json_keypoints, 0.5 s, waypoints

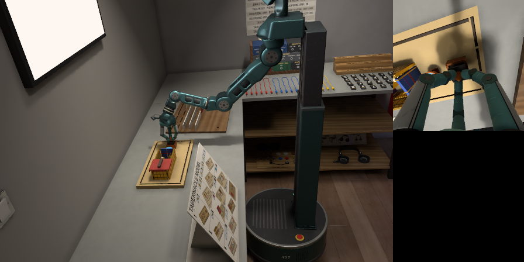R 632 95 78, 1 0 -100, -67 -74 -1, 11, tips 0 -14 152, 13 7 152, -11 6 152. Base. Camera 107 1624 992, 21 -85 -48, -98 -17 -11
{"arm": {"points": [630.9, 95.4, 198.4, 642.4, 106.8, 78.5, 621.5, 83.9, 78.3], "thumb": [0.0, -13.8, 152.0], "index": [12.8, 7.4, 151.9], "middle": [-11.0, 6.4, 152.2]}, "base": [0.0, 0.0, 0.000]}

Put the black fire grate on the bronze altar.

{"arm": {"points": [629.8, 95.1, 186.7, 638.2, 103.4, 66.9, 624.8, 88.5, 66.6], "thumb": [0.0, -6.4, 148.3], "index": [2.6, 1.8, 146.2], "middle": [-1.0, 0.3, 146.2]}}
